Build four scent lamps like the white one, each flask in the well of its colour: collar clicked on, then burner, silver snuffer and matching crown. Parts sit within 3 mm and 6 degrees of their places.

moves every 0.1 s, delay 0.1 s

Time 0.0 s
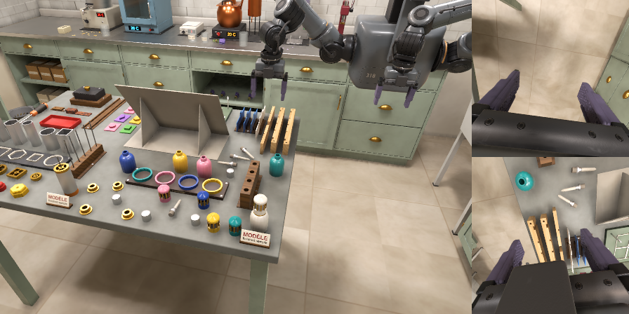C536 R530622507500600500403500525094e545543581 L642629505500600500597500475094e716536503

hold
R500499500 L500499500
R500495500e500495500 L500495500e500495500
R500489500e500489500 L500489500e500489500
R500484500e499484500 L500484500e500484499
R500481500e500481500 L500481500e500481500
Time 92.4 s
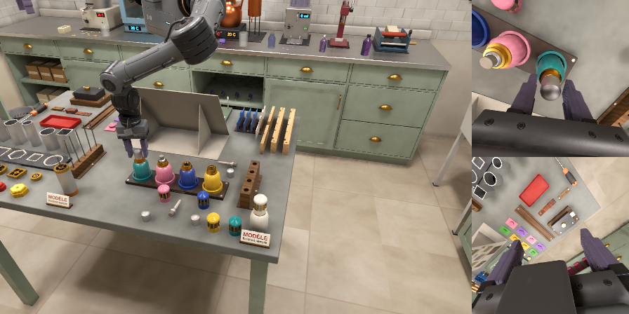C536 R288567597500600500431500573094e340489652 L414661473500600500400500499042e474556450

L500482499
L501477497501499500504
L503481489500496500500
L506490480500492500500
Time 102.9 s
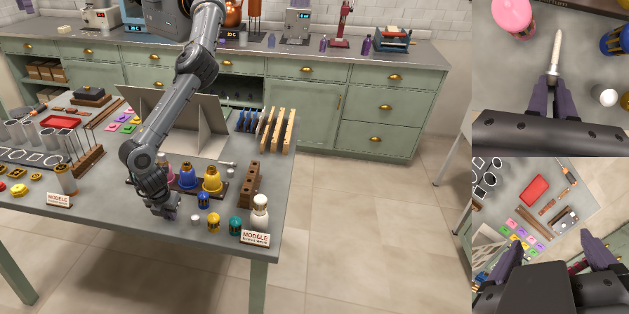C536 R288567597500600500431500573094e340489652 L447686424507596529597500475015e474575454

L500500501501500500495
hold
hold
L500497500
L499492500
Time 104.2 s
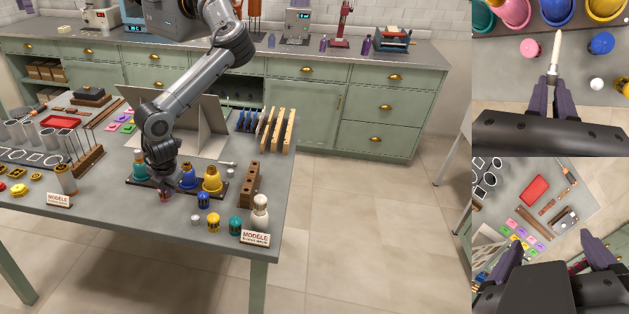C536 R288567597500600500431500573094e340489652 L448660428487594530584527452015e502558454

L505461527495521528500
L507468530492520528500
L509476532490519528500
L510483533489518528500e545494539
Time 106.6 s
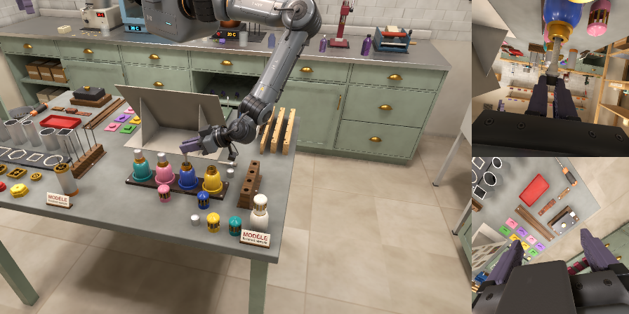C536 R288568597500600500431500573094e340489652 L456647462412541523475499403015e546551483

L500521500e480508479
L500513500
L500508500
L500504500
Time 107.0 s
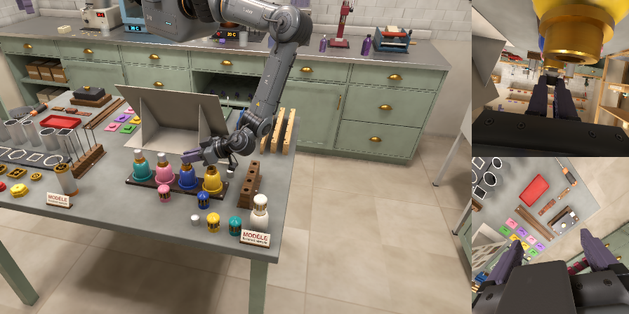C536 R288567597500600500431500573094e340489652 L456656462412541523475499403015e538554474

L500502500
hold
hold
L500500500
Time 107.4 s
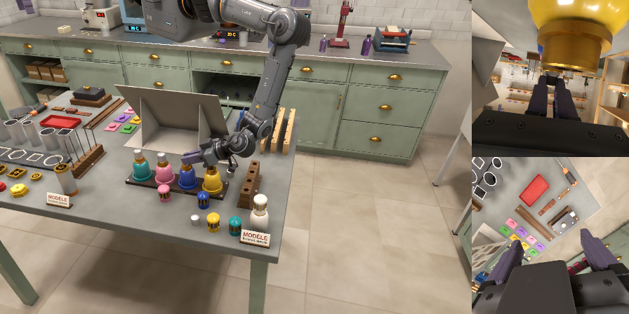C536 R288567597500600500431500573094e340489652 L456657462411541523475499403015e537555473

hold
hold
hold
L500500500500500500514
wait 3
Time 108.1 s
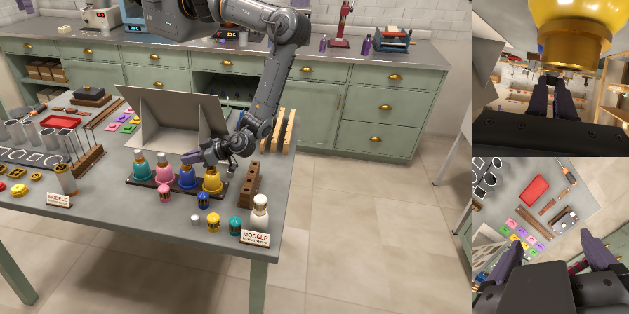C536 R288567597500600500431500573094e340489652 L456657462412541522475499403015e537555473

hold
hold
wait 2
L500495500
L501489501500500500503
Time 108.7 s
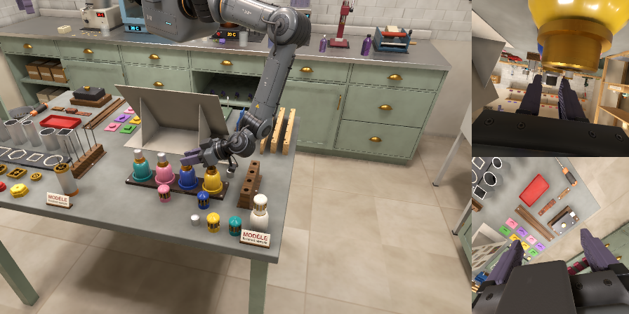C536 R288567597500600500431500573094e340489652 L456657462412541522475499403029e537555473

L505487503500500498500
L511488506499501495500e516485515
L523494512496501490500e517479521
L535502519494502484500
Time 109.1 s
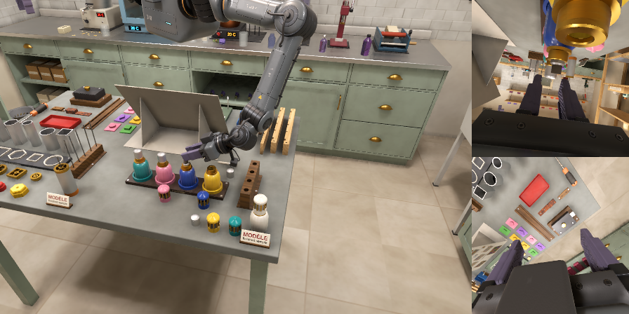C536 R288567597500600500431500573094e340489652 L458652464413544523474499403029e543550479

L546512526493503478500
L552519528491504473500
L553527528491505472500
L551534526492505473500
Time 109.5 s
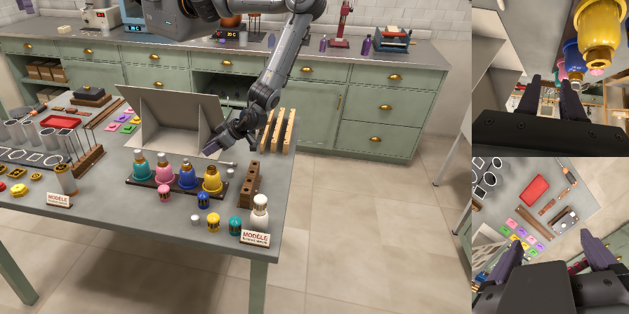C536 R288568597500600500431500573094e340488652 L478657474433572519470497405032e550538490

L546537524493504476500
L541535522494503481500
L531526516496502487500e497508494
L520516509498502491500
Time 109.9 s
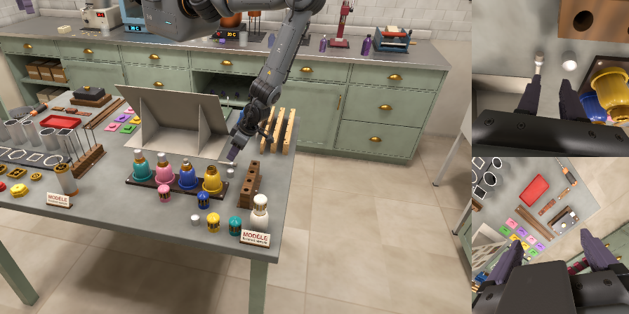C536 R288567597500600500431500573094e340488652 L499672485464592513463499407032e548537488

L509507504499501495500
L502502501
hold
hold
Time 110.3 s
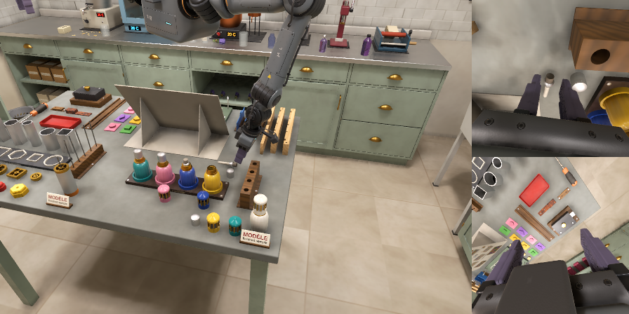C536 R288567597500600500431500573094e340489652 L504676488472595511462500408032e548538487

L498504501
L496509501
L494515502
L494519502
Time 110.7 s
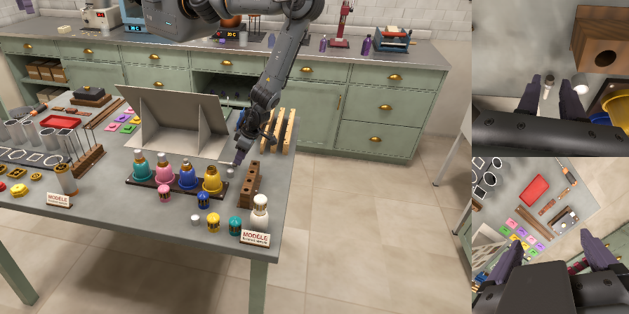C536 R288567597500600500431500573094e340489652 L503679488472595511462500408032e547540485

L495516502
L497511502500500500479
L499506501
hold
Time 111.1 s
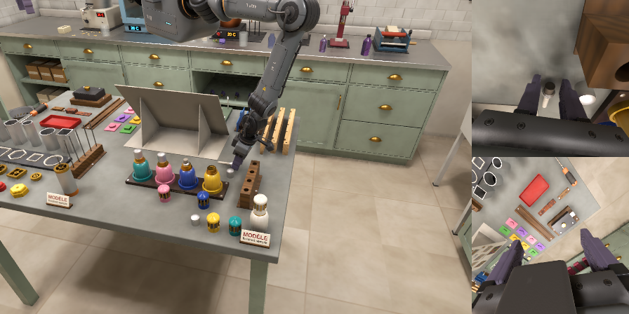C536 R288567597500600500431500573094e340489652 L501686489472595512462500408032e543546480

L500501500
hold
hold
hold
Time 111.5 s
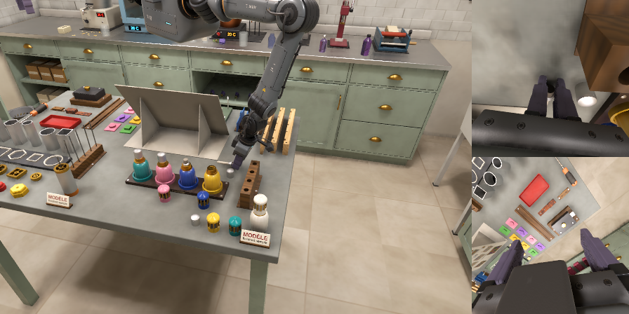C536 R288567597500600500431500573094e340489652 L501686489472595511462500408015e543547479

hold
L500500500500500500495
L500500500500500500504
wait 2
L500494500
L500487500
L500477499500501500500
L499466499499503501500
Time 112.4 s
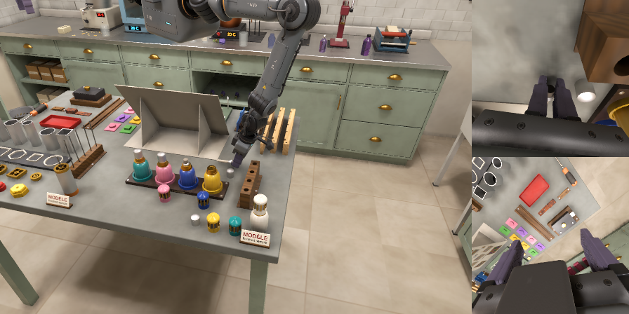C536 R288567597500600500431500573094e340489652 L501683489472595511462500408015e544545481

L498454498496508504500
L496446496493515508500
L495444493489522511500
L493447491485527513500
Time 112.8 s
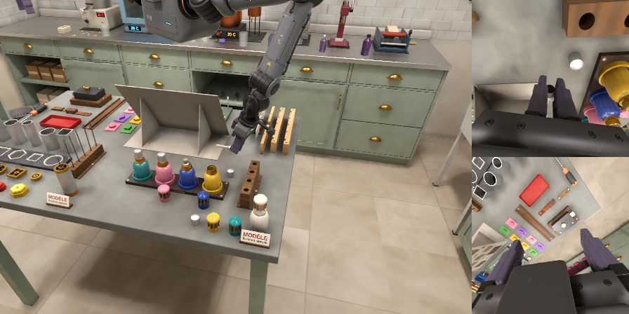C536 R288567597500600500431500573094e340489652 L500664488468594509450492414015e550529494

L491457489482528513500e502470532
L489468487481528513500e502482524
L488481485480527513500e502494512
L488490482478527512500e502503503
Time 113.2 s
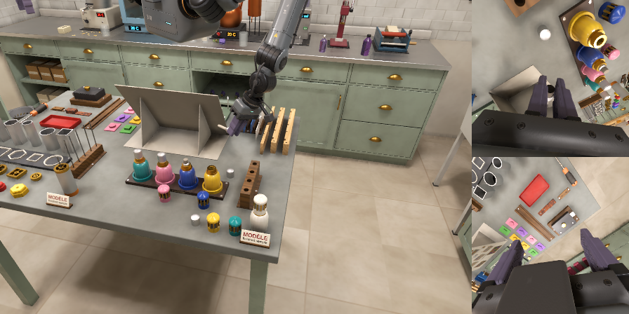C536 R288567597500600500431500573094e340489652 L496644483453588502425461447015e552515508

L487496481477526510500e503509498
L486498479476524510500
L485498477475524509500
L485498477474523508500
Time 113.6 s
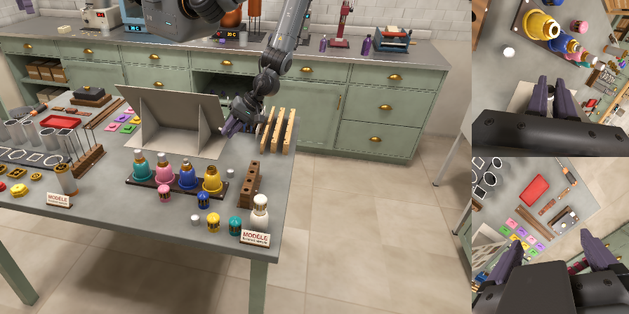C536 R288567597500600500431500573094e340489652 L490641475438578495422438497015e553518508

L485498478472522508500
L486498480471521508500
L488498482471519506500
L490498484470518506500
